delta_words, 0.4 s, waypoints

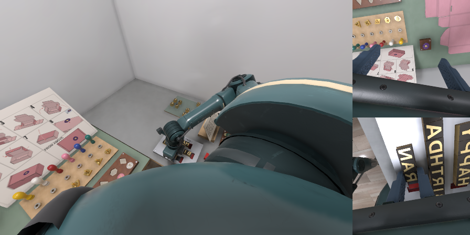R -9 562 240, 0 100 -1, 47 0 88, 23. L -561 193 -31, 0 100 0, -75 0 -66, 110. Base. Head -41 49. Camera 593, 0 76 66, 100 0 0

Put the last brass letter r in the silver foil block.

R left 1 up 1 away 1 tipaway 0 open 10 L right 0 B500500500
